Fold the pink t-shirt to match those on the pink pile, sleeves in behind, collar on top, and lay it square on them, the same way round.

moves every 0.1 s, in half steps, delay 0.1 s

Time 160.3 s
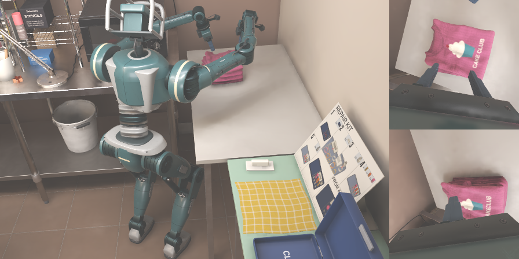C538 R551752760485586549514551415000e545720661 L510755755528593522516518403072e422722739

hold
hold
hold
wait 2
R505506503
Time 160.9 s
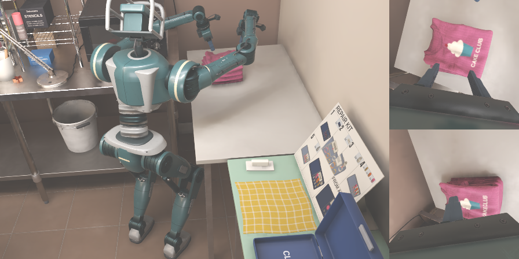C538 R552751758485586548514550414000e546720660 L510754754528594522516517403069e423722739

R509510506502498502500
R511514506503498505500
R511516506503498505500
R511516506504496503500
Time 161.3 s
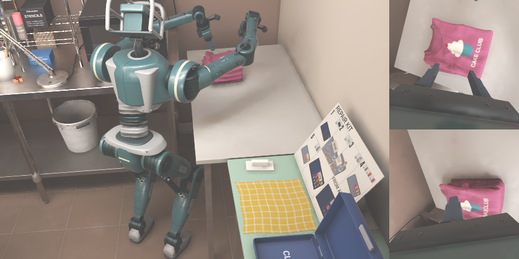C538 R554754759482585549514551415000e545721661 L510754754528594522516517403069e423722739

R511518506505496505500
R513524509505496507500
R515526509505496507500
R514528511507496507500
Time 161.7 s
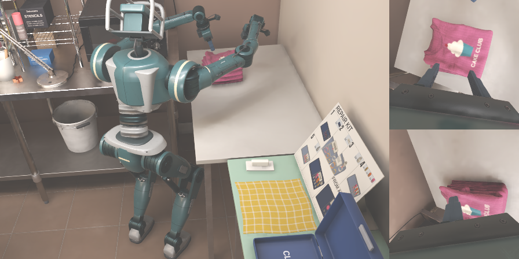C538 R556758761477583551514555418000e544724663 L510754754528594522516517403069e423722739

R512534511507496507500
R512538511508494510500
R508540512508494510500
R504544509506494509500
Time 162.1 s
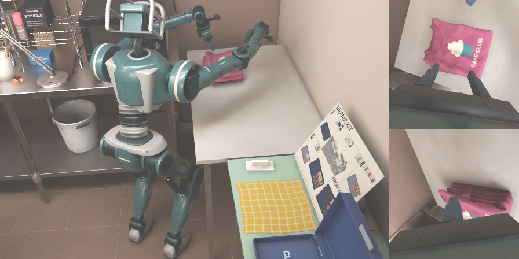C538 R559766764470578555513561422000e541729667 L510754754528594522516517403069e423722739

R500548510506494509500
R496556507
R491560506
R493546505
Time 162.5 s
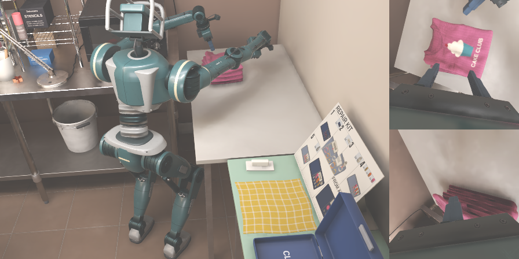C538 R559777766464574557513564424000e532733675 L510754754528594522516517403069e423722739

R489526502e518518479
R484508501
R479504494
R478498496502500500500
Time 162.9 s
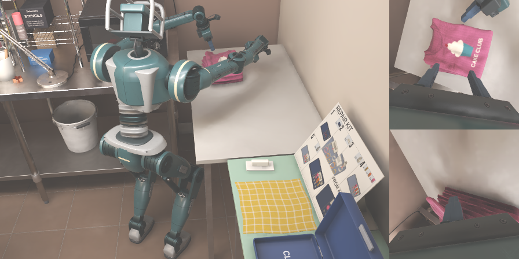C538 R555782766464574556513564424000e536737672 L511754754528594522516517403069e423722739

R480498496
R484496497
R488496498
R490496498
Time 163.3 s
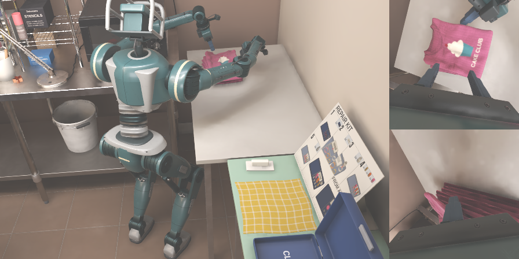C538 R552782765464574557513564424000e541739665 L510754754528594522516517403069e423722739

R492496498
R496496499
R496496499
hold
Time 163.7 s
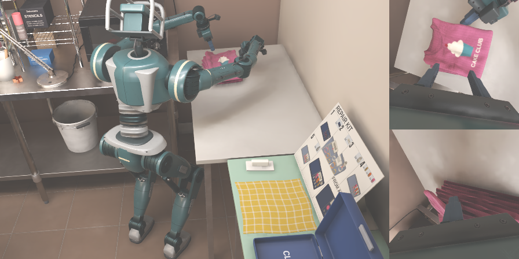C538 R550781765464574557513564424000e542739664 L510754754528594522516517403069e423722739

R498498500
hold
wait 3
R496498499
R490498500
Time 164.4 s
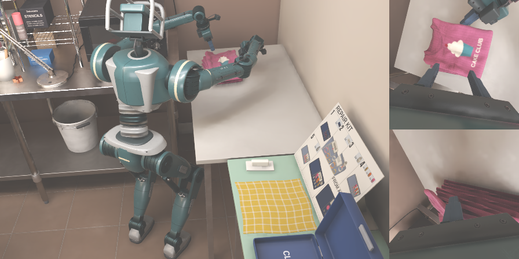C538 R550781765464574557513564424000e543739663 L510754754528594522516517403069e423722739

R492498500
hold
R502498500
R508498500
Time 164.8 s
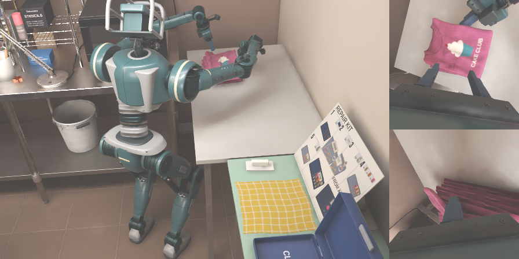C538 R548780765464574557513564424000e543739662 L510754754528594522516517403069e423722739

R516498501
R524498503
R528500501
R530500502
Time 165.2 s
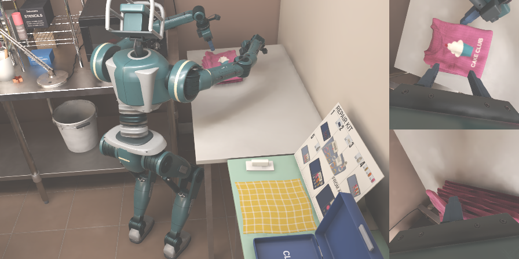C538 R552780765464574557513564424000e542738665 L510754754528594522516517403069e423722739

R528500501
R522498500
R518494500498502498500
R515490497
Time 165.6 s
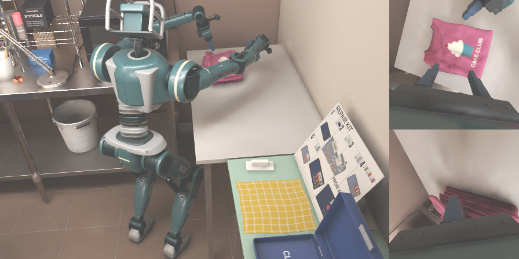C538 R558780765464574557513564425000e537736670 L510754754528594522516517403069e423722739

R513486494499504496500
R512478492499504496500
R513470488499504496500
R511466486499502496500
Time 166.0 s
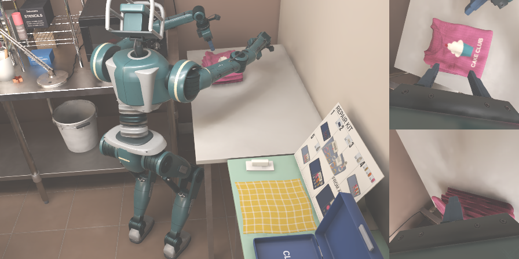C538 R561776764468575557513563424000e539735669 L511754754528594522516517403069e423722739

R509462484499502496500
R508458481498504498500
R506452481498504498500
R503454482499502496500
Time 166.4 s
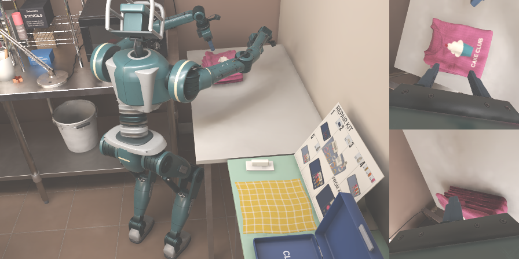C538 R563768760471577557513562423000e544731662 L510754754528594522516517403069e423722739

R502474490
R501490496
hold
hold
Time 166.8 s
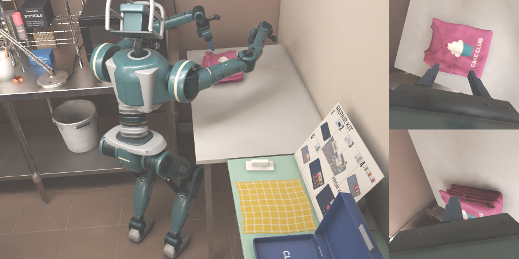C538 R563761758473578557513561422000e547729659 L510754754528594522516517403069e423722739

R500498490498500500510 L497494493502498500504
R500494478495500497515e515488476 L496488489502496502508
R502490468493502496500 L495486485502494502500
R501490465493502496519 L493486482504492503506
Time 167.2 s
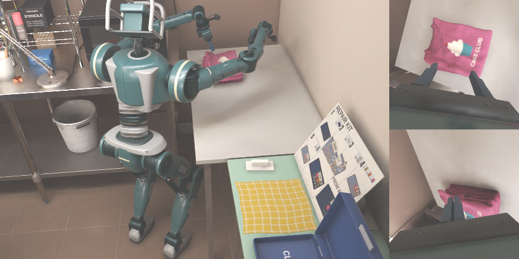C538 R563761755474579555514560421008e548728656 L510753753527594523518518403077e423721739

R500490461493500496500 L491484482503490505500
R501488455491500496517 L490480478503490507507
R500486447489502496500 L489476473505488507500
R500484439487502493524 L487474471505486507509
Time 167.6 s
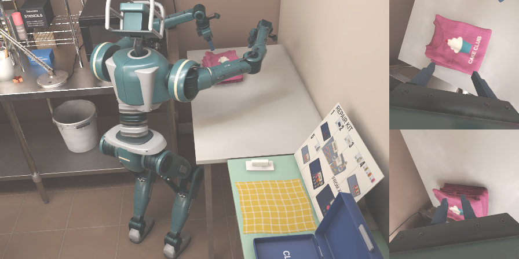C538 R563758747477583551514554417035e552725649 L508749749522594527524521405090e424718738

R501482431485502493500 L484474468505484507500
R501484423483502493532e515478444 L482472466507482507511
R499484414481502492500 L481474464506482509500e512464482
R498484408479502492539 L481474464506480511500e511452478
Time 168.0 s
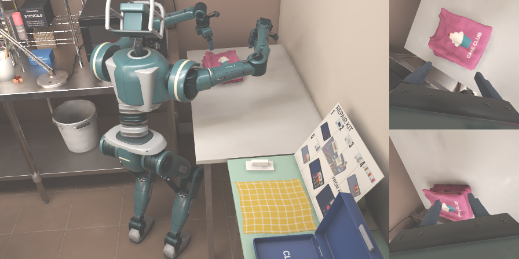C538 R563755732482589542516544412068e556722637 L505743742514593533534527410108e426714735

R499488404479504492500 L476476465508478512500e513452476
R497492400479504492524 L474480464507478514500e514456472
R496496397481502492500 L474478464505478515500e514456468
R494500395483500495500 L474478464505478515500e517456465
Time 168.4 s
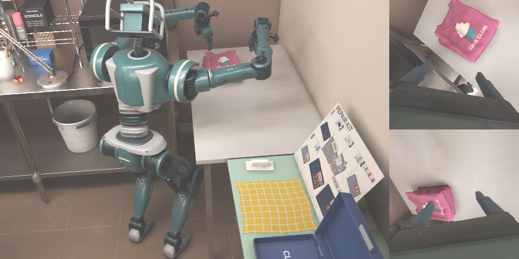C538 R563752710490595528515529406104e559719623 L500738734500592539545535418110e429703730

R494500395485500495500 L472480464507478516500e515460464
R492500396487500495500 L472482466507480516500e513464466
R491500402489500496500 L476482469505480515500e511464463
R490502406488500498500 L475484473506480513500e510460461
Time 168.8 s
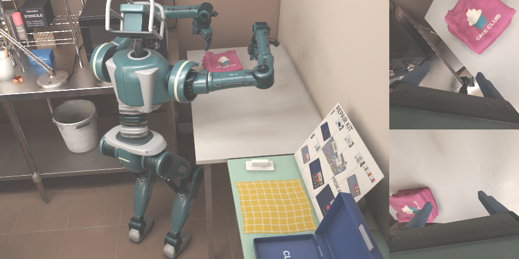C538 R561753687494598517516518403110e558720606 L494733726482589542553545428110e432695722

R490502415488500498500 L476488475506482513500e506462460
R489502422488500498500 L480490478504484511500e506464460
R490502429490500498500 L482492480504484511500e505470462
R492502435493500496500 L483494482504486509500e505476466
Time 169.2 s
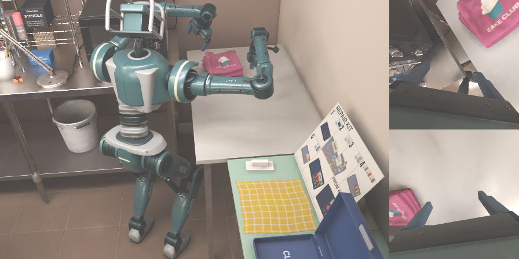C538 R559753668497600509516509402110e555723592 L489730720468585542558553438110e433686713

R492504445493500496500 L484494487504488509500e503480472
R493504454492500498500 L486496489503490507500e503484476
R494504458494500499500 L489498492501492506500e502488478
R495504464494500499500 L491498492501494504500e503490482
